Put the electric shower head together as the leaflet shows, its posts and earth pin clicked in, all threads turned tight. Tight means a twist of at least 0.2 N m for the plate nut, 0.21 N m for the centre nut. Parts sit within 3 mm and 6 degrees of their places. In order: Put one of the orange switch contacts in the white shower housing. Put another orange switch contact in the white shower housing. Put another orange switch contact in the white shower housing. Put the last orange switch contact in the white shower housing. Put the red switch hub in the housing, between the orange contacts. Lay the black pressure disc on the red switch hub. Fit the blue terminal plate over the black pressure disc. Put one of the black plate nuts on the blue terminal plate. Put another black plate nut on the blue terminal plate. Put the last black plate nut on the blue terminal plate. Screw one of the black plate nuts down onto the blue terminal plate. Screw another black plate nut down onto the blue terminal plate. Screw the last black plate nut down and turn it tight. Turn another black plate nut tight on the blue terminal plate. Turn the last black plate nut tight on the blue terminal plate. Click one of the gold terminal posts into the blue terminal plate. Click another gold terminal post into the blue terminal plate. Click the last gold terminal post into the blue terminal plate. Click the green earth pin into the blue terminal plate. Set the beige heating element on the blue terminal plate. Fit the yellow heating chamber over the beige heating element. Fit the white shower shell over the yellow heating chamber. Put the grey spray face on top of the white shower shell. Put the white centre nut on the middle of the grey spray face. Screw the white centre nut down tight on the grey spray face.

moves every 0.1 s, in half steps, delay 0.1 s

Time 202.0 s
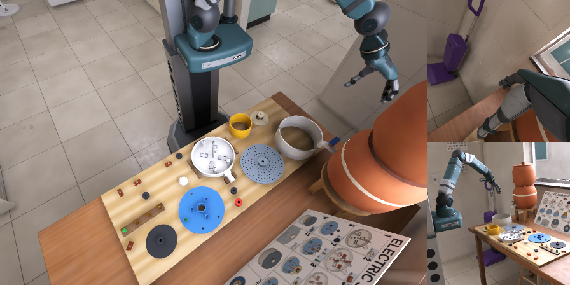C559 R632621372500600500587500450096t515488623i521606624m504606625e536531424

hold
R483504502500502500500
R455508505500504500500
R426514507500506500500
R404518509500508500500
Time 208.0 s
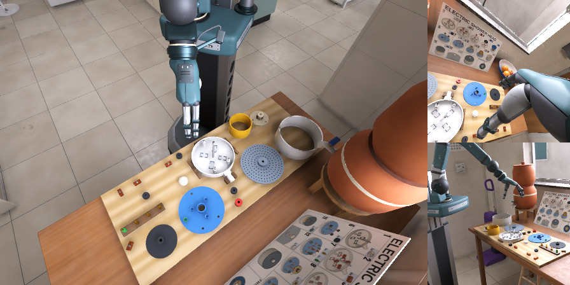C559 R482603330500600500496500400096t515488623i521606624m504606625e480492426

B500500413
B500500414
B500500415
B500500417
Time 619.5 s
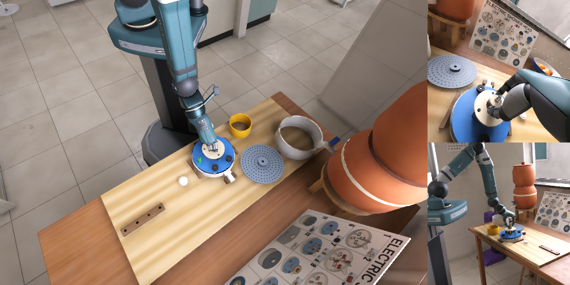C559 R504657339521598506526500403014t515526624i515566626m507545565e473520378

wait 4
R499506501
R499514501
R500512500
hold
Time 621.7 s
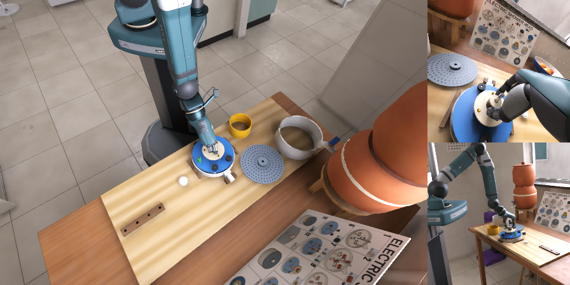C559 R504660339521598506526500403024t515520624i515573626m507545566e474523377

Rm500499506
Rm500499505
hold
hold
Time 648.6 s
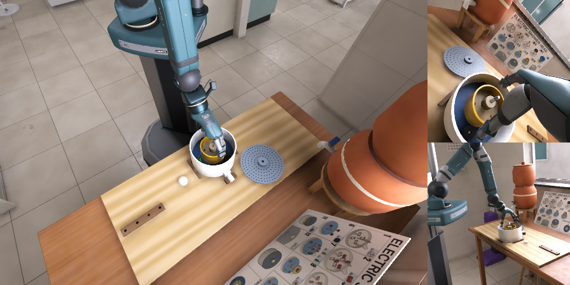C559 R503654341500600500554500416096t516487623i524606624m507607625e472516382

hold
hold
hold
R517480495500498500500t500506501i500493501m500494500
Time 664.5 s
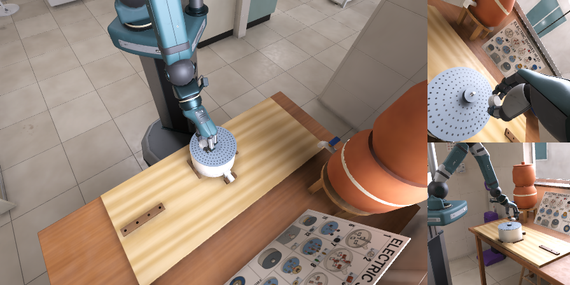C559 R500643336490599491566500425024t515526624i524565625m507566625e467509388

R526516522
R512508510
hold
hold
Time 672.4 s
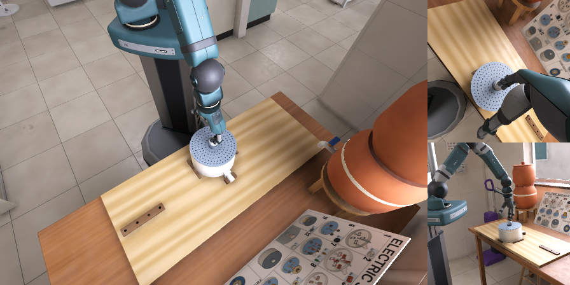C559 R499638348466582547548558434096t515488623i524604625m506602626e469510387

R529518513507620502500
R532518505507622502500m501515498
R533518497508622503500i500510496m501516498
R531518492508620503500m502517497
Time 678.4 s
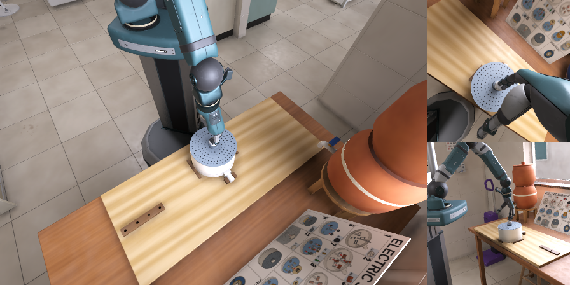C559 R501638349482582555527558423096t515488623i523605625m506602626e469510388

R532518502507622502500m501516497
R531518498508622503500i501500500m501518497
R531516492507622502500i502497501m502519497
R529518484506622503500m502520497
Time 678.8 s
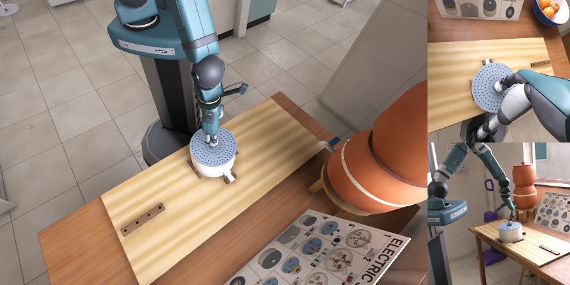C559 R509638348532580550460559430096t515488623i523609623m505602626e470510389

R525518479504622502500i501498501
R518518475503620500500m503520496
R513520471501622501500m503521496
R508522473501600501500
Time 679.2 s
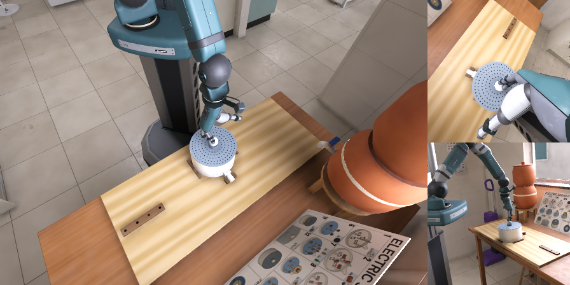C559 R514638341559580510421560487096t515488623i525606624m506604625e472511389

R505520485500554500500m502521495
R504520496
Ri497498501m502522495
R503520500
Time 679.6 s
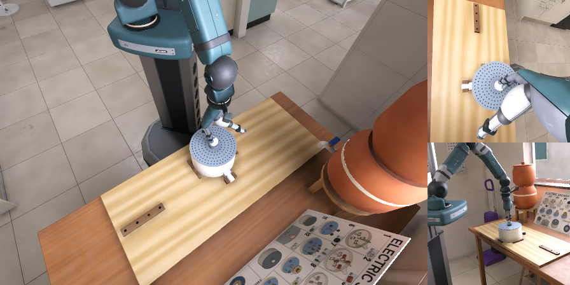C559 R514638338558581491421559515096t515488623i526607624m507605625e473512388

hold
Ri496496501m501522495
Rm501523495
Ri496495502
R503518500i495495502
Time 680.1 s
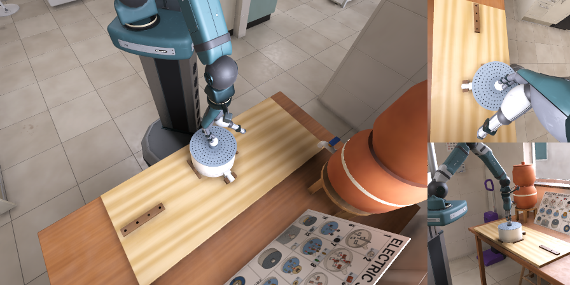C559 R514638338558581491421559515096t515488623i525608623m506605626e473512388

R503506500
R501496501496494496500i500499500m501523494
R500496514496454496500i502502499
R495500527497410497500i503503499
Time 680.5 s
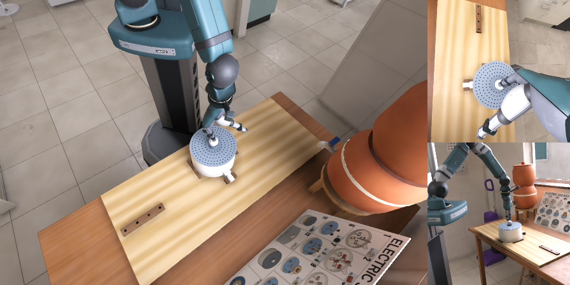C559 R515636339560580498420560504096t515488623i522601626m507616624e472510390

R491506534499388499500m500510496
R487502529499382499500m499490503
R480500528499380499500m499482505
R473498523500380500500m499484504
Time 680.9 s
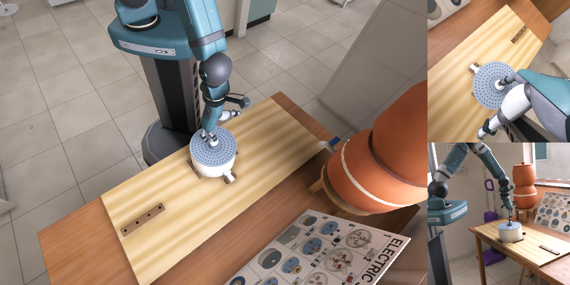C559 R512637347542580543444560443096t515487623i524604625m506620622e470509390

R471500516500382500500m501484503
R471502511500382500500m501489502
R466502502500380500500m500497500
R465500495500380500500m500501500
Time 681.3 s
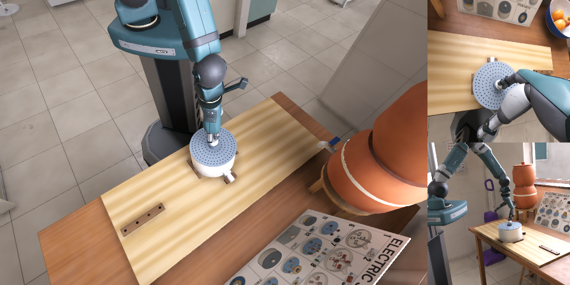C559 R503637350495580560507560420096t515488623i524604625m506604625e469509389

R466500488500380500500
R472500482500380500500
R475500477500382500500
R481500471500382500500
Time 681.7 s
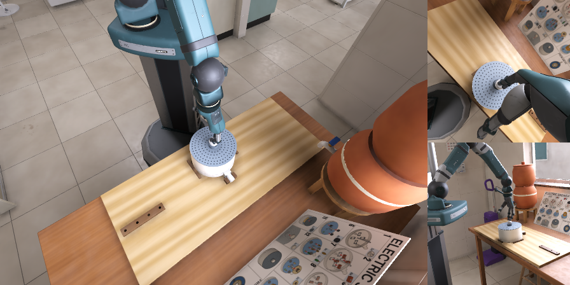C559 R496636346451580534566560454096t515488623i524604625m506606625e469511387

R487500469501382501500
R495500466500380500500
R504500466500380500500
R509500469500382500500
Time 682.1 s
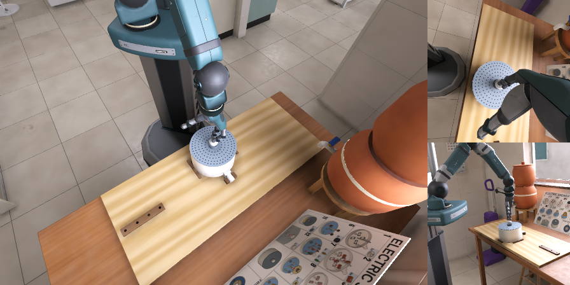C559 R494636337442580485577560520096t515488623i524604625m506606625e470512386

R516502471500382500500
R523502475500382500500
R529500481500380500500
R529500487500390500500
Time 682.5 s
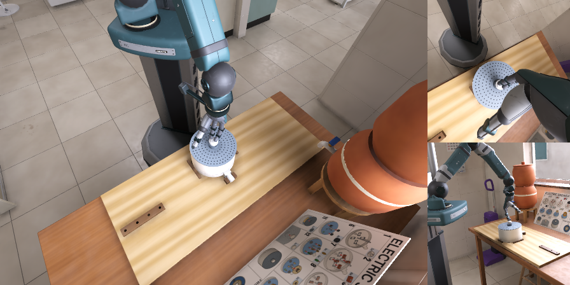C559 R500637330474580446535560572096t515488623i524604625m506606625e472513386

R519514493500430500500
R504524499500480500500
R489522503500542500500
R474520508500592500500i500503499m500504500
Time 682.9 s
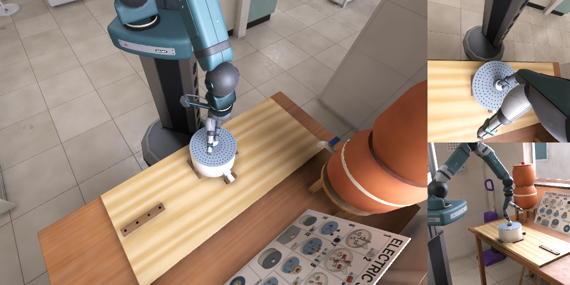C559 R502638330484580442520560578096t515488623i524601626m506602625e474514385

R470518512499616499500i500506498m500506500
R470518518497622500500m501507500
R475518523497622500500i500508497m501508500
R480518528499624499500i499509497m501509500
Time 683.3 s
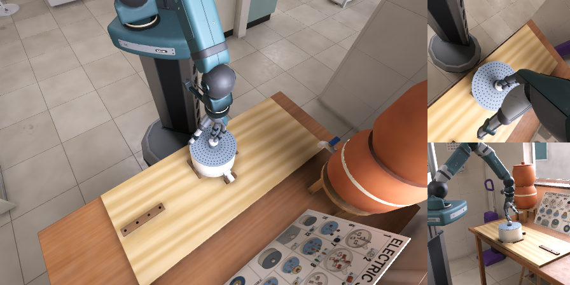C559 R496638335446580473571560536096t515488623i524601626m506602625e472514385

R487518532500622500500i499510496m501510500
R494518534500622500500i499511496m500511500
R503518533501622501500i499511495
R509518530504622502500i499512495m500512499
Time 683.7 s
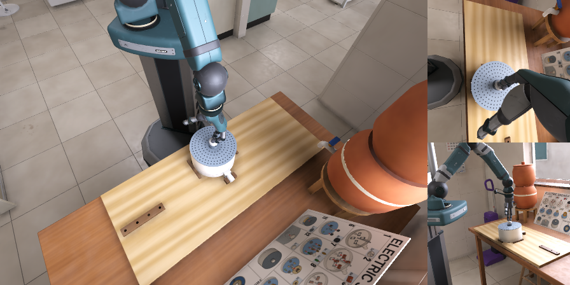C559 R495638344445581522574559468096t515488623i524602625m507602626e470512386

R516518529504622502500i499512495m500513498
R521518525504622502500m500515498
R526518519507622502500i499512495
R531518512507622502500i500511495m500516497
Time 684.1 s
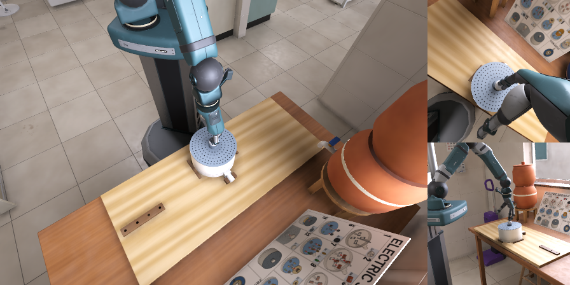C559 R501638349483582555525557422096t515488623i523605625m506602626e469510388

R532518505507622502500m500517497
R533518497508622503500
R531518492508622503500i501500500m501518497
R529518487506622503500m502520497
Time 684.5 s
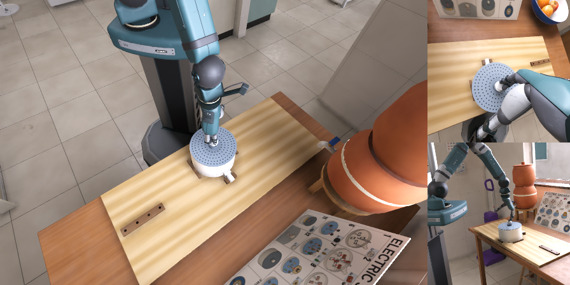C559 R510638348533580549458560431096t515488623i523610622m505602625e470510389

R524518482504620502500i501498501
R520520475504620502500i501498501m502521496
R515520472503622500500m502521496
R509520472500614500500i500498501m502521496
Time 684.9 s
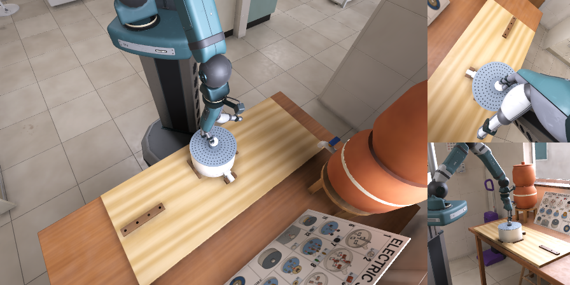C559 R514638341559580509421560489096t515488623i524608623m506603625e472511389

R505520479500574500500m502522496
Ri499497501m501522495
Ri499497501m501523495
hold
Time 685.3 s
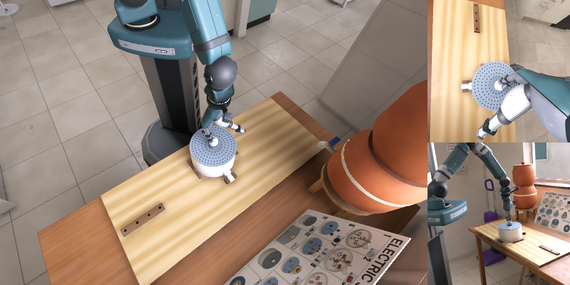C559 R514638338558581491421559515096t515488623i525608623m507604625e473512388

Ri499496501
Ri499495502m501523494
Rm501524494
R503520500i498494502
R503518500i498494502m501525494
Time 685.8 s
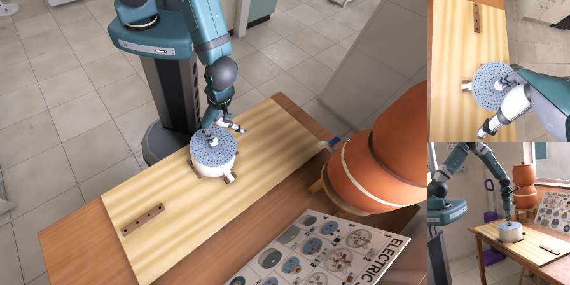C559 R514638338558581491420559515096t515488623i525608623m507604625e473512388

R503506500
R503496503496494496500i498493502
R500496514497454497500i500501500m501523493
R495502527497410497500i501503499m500518493
